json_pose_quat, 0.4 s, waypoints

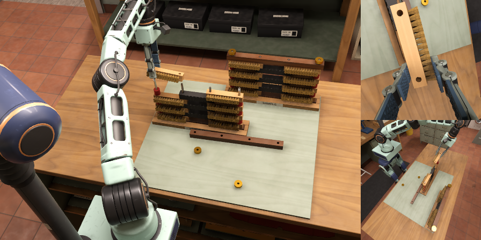R 612 125 1120, -26 -10 -96, -96 0 26, 39. Base. Camera -403 -382 2131, 60 26 -76, 27 -96 -11
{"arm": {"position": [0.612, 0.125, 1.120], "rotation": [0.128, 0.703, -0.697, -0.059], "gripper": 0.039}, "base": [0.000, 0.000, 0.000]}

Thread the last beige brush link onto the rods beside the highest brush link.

{"arm": {"position": [0.596, 0.122, 1.112], "rotation": [0.088, 0.713, -0.695, 0.038], "gripper": 0.030}}
